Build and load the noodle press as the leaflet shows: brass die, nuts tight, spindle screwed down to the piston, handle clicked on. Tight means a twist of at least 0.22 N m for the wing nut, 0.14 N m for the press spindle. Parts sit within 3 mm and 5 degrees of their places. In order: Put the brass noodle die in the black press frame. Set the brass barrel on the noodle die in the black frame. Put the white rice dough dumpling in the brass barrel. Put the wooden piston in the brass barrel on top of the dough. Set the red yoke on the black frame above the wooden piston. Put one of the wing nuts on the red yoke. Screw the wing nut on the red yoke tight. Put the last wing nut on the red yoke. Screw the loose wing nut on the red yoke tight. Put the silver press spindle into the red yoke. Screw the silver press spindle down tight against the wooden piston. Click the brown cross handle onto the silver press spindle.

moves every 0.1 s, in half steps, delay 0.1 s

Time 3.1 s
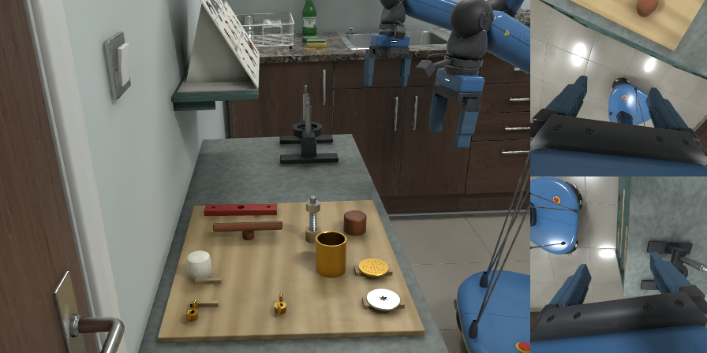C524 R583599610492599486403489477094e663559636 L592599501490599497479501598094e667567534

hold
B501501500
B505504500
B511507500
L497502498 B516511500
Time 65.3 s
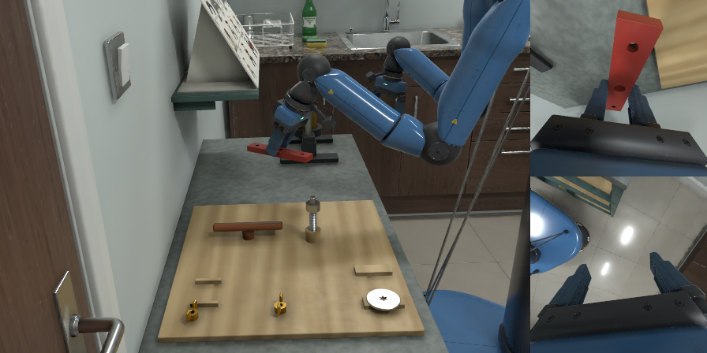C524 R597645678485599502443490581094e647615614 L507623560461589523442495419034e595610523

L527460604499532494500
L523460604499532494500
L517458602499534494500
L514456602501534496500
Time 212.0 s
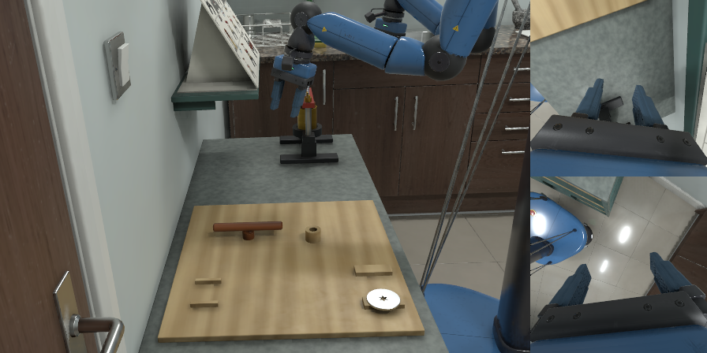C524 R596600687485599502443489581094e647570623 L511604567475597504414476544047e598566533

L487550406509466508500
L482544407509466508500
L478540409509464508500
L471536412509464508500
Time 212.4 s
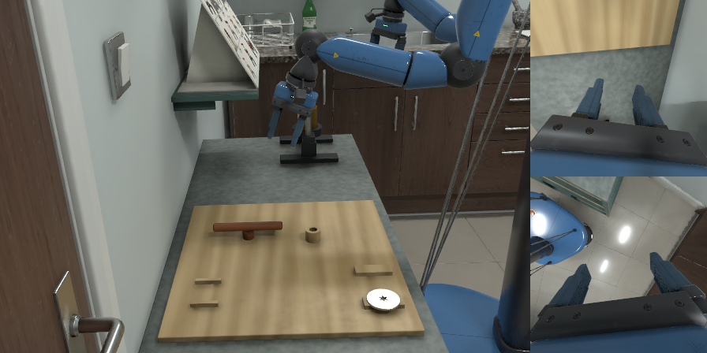C524 R596600687485599502443489581094e647570623 L509615546468595503407468518047e605568526

L464534412510464507500
L469524432508474506500
L486510468504488505500
hold
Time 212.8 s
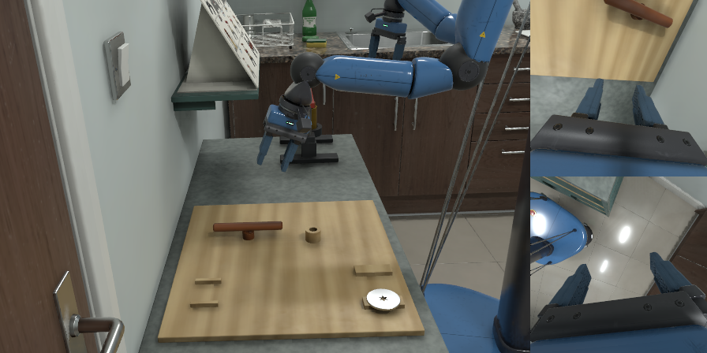C524 R596600687485599502443489581094e647570623 L502623528463593502407463492047e604568523

hold
hold
hold
L481512465506486502500
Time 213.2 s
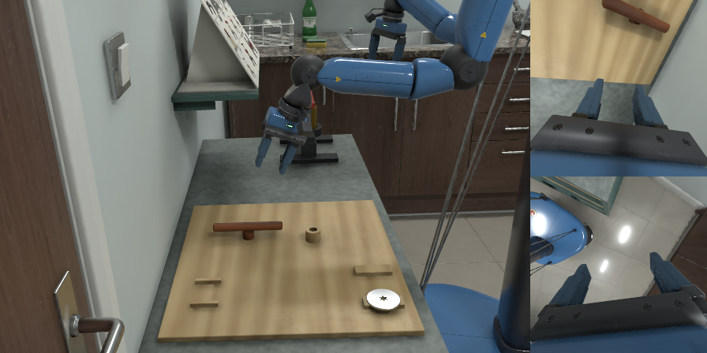C524 R596600687485599502443489581094e647570623 L501623527462592501408462491047e604568523

L461526427511470505500
L451530413513466506500
L454528415514466507500
L459524423513470506500
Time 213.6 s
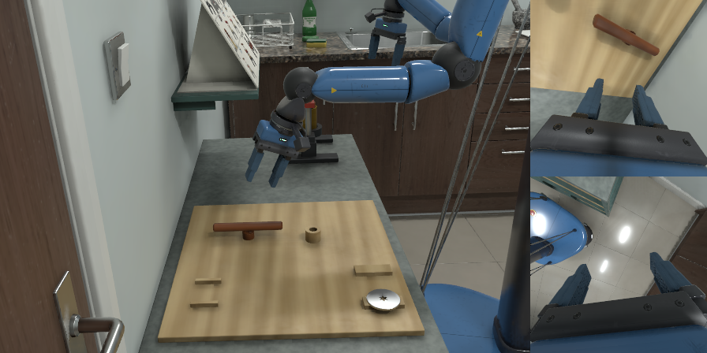C524 R596600687485599502443489581094e647570623 L494627515459591501412461473047e598566520

L466520437511474505500
L476514457507482505500
L489508478506484502500
L495502489520458502500
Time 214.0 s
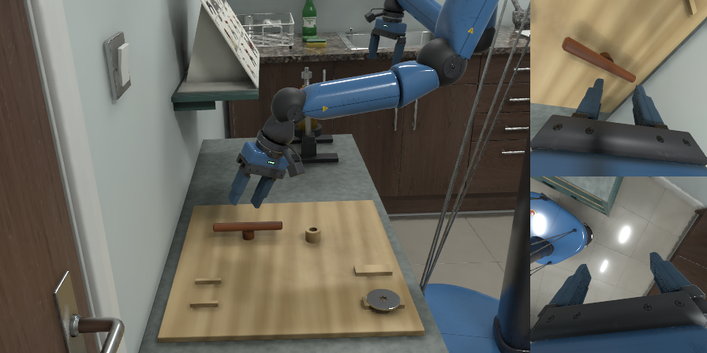C524 R596600687485599502443489581094e647570623 L487632501455589500421461453047e590563516

L499500497536428501500
L502500501544414499500
L500500500544410499500
L500500500544410499500
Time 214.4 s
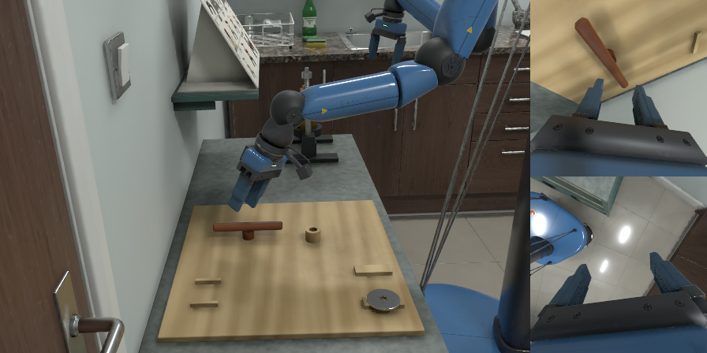C524 R596600687485599502443489581094e647570623 L486633500455589500452476415047e589563515

L500500500546410500500
L500498500546410500500
L500500500546410500500
L500500500545410502500
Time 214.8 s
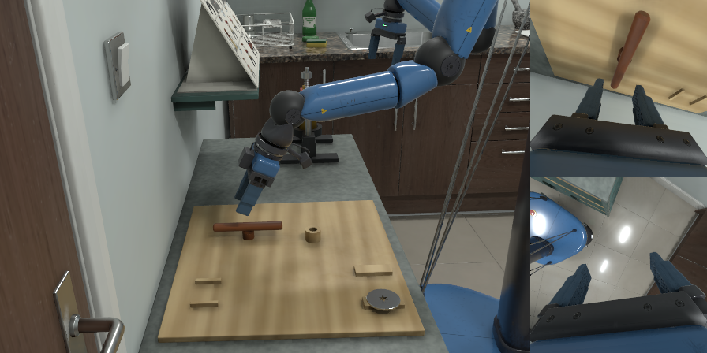C524 R596600687485599502443489581094e647570623 L486633500455589500518509402047e589563515

L501500498543412501500
L502498501544412499500
L500498500546410500500
L500500500546410500500
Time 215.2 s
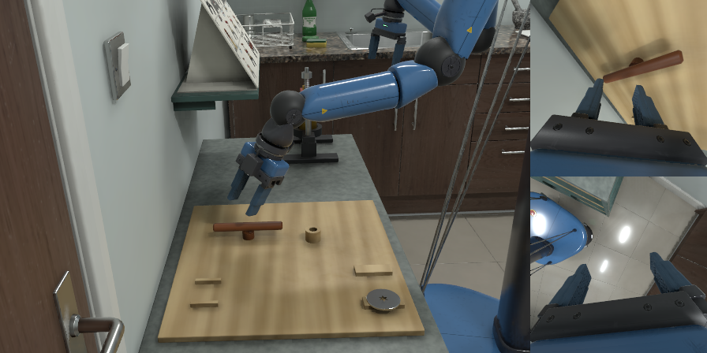C524 R596600687485599502443489581094e647570623 L486633500455589500574537443047e589563515

L500500500546410500500
L500500500546412500500
L500500500544412499500
L500498500544410499500
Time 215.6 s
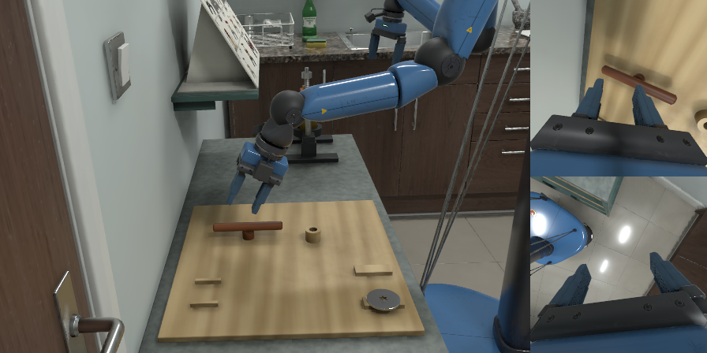C524 R596600687485599502443489581094e647570623 L486633500455589501588544516047e589563515

L500498500545410502500
L502500501545410502500
L502500501544410499500
L500500500544412499500
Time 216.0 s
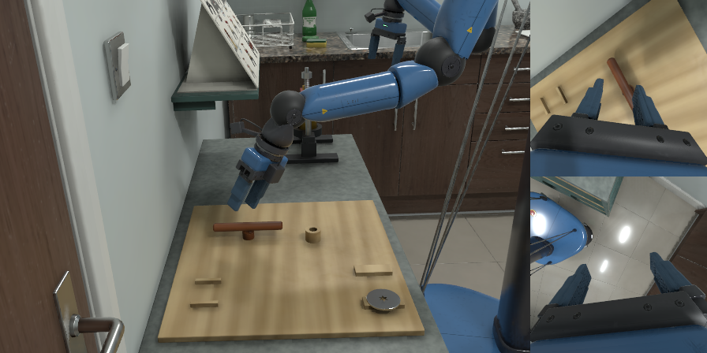C524 R596600687485599502443489581094e647570623 L486633500455589500553527580047e589563515

L500500500542418500500
L500500500526448501500
L500498500509482501500
hold
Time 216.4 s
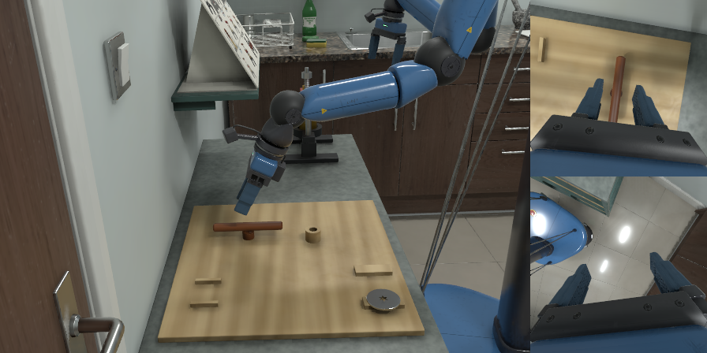C524 R596600687485599502443489581094e647570623 L486633500455589500502501600047e589563515

hold
L500522500
L500544500
L498554499
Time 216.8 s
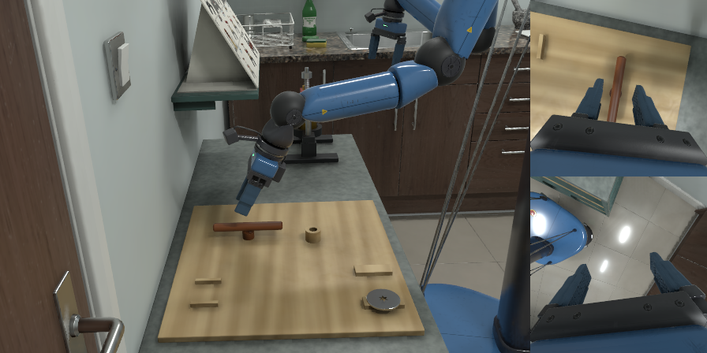C524 R596600687485599502443489581094e647570623 L486634500455589500500500600047e589563515

L498554499
L500548500
L500536500
L502518501
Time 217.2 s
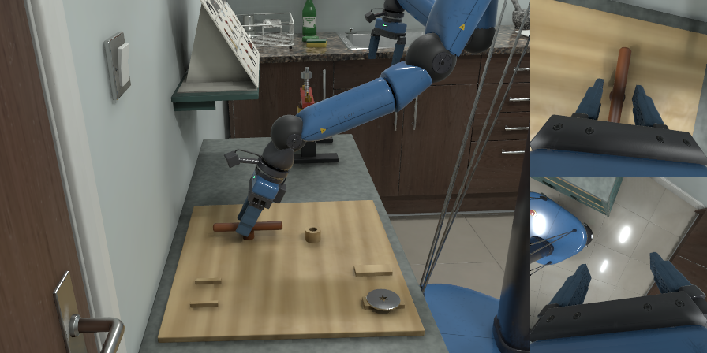C524 R596600687485599502443489581094e647570623 L486646500455589500501500600047e584561514

hold
hold
L500500500500498500469
hold
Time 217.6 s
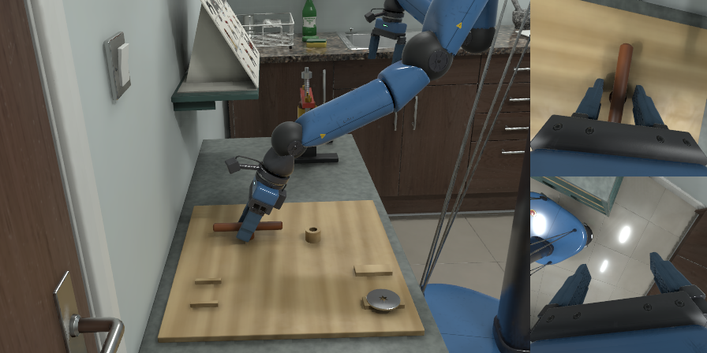C524 R596600687485599502443489581094e647570623 L486649500455589500501500600047e582560514

hold
hold
hold
hold
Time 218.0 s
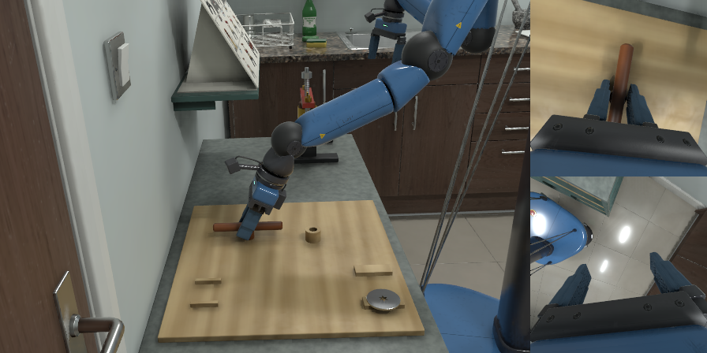C524 R596600687485599502443489581094e647570623 L486649500455589500500500600026e582560514

L500494500
L500478500
L500460500
L501448498
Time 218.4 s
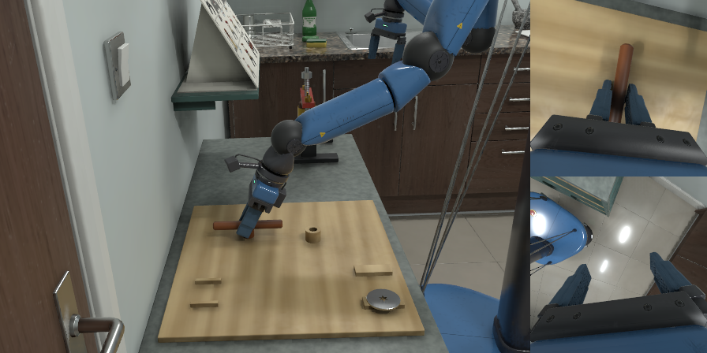C524 R596600687485599502443489581094e647570623 L486647500455589500500500600025e583560514

L503450499
L502468501
hold
hold
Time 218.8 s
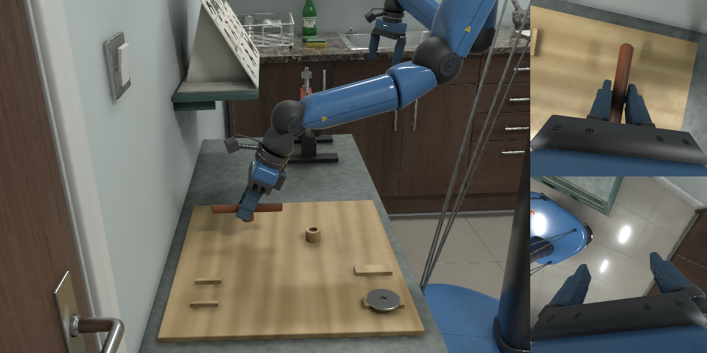C524 R596600687485599502443489581094e647570623 L486637500455589500500500600025e588563515

hold
L498498499
hold
hold
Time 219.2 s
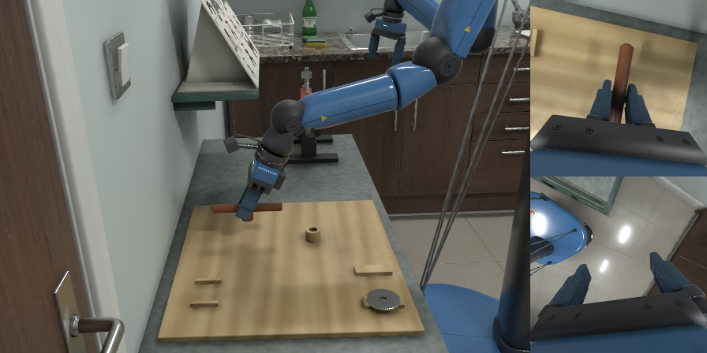C524 R596600687485599502443489581094e647570623 L486637500455589500500500600025e588563515

L498498499
hold
hold
hold
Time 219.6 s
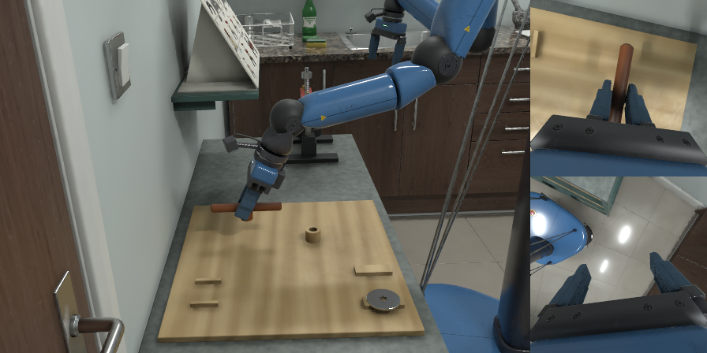C524 R596600687485599502443489581094e647570623 L486637500455589500500500600025e588562515

L502484504499508497500
L506468512498518496500
L516456530496526495500
L526448550497532493500
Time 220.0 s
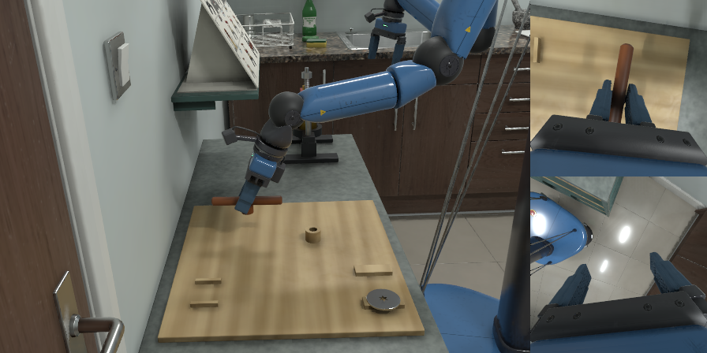C524 R596600687485599502443489581094e647570623 L487632502457590503509501600025e588563515

L533446569497534493500
L538448582497534493500
L539452591499532494500
L540454593498530496500
